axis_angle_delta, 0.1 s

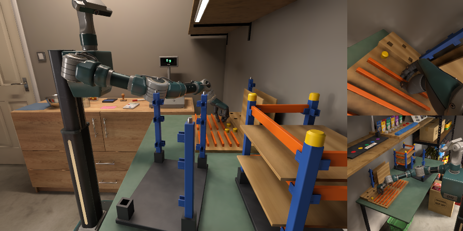R 715 108 28, 1 0 -100, 100 1 1, 3, tips 15 39 124, 24 56 125, 6 57 125, -10 40 61, -21 40 55. Base. Camera 526 -945 400, -7 95 -31, 100 7 -2

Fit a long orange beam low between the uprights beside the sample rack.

position: 0.0 0.0 0.0; gripper: 0.0; thumb: 0.2 1.9 -0.8; index: -0.2 -1.0 -0.4; middle: -0.1 -0.8 -0.4; ring: 0.0 0.0 -0.3; little: 0.0 0.0 -0.2
base: 0.0 0.0 0.0
